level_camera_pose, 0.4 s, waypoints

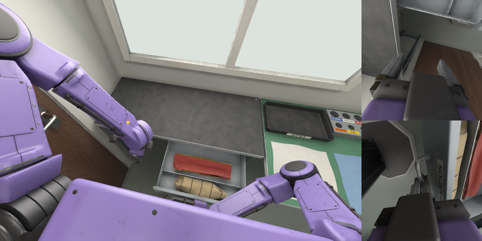R 73 768 21, 4 97 25, 20 -25 95, 10. L -170 617 244, -17 97 18, -22 14 -97, 90. Base. Head 12 58. Camera 1478, 0 85 53, 100 0 0
R518692255504597525520475595010 L458654311483597518478514403090 B500500500 E500500

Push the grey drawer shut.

R527692295514578561517437576007
